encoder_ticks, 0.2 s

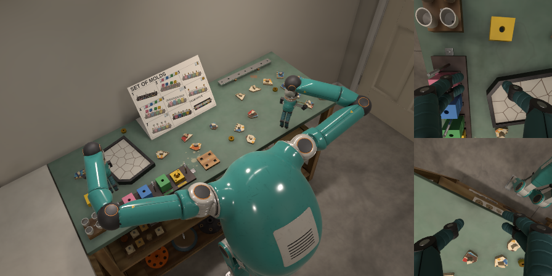R joints -38 91 86 134 -69 99 100, 287 -390 108, 0 -1 -100, -51 86 0, 67, tips 0 -43 145, 12 42 147, -12 42 147. L joints 122 107 -87 95 -74 93 13, 467 484 110, 0 -1 -100, 100 -4 0, 68, tips 0 43 145, 12 -42 146, -12 -41 146. Torso joints 353. Base. Camera -500 495 1354, 57 -31 -76, -55 -83 -7
1616,3089,3031,3571,1264,3176,3190,67,0,-43,145,12,42,147,-12,42,147,3436,3263,1059,3131,1201,3103,2196,68,0,43,145,12,-42,146,-12,-41,146,353,0,0,2048

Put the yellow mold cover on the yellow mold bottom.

1616,3089,3031,3571,1264,3176,3191,68,0,-43,145,12,42,147,-12,42,147,3423,3255,1055,3097,1199,3094,2166,70,0,44,145,12,-43,146,-12,-43,146,353,0,0,2048
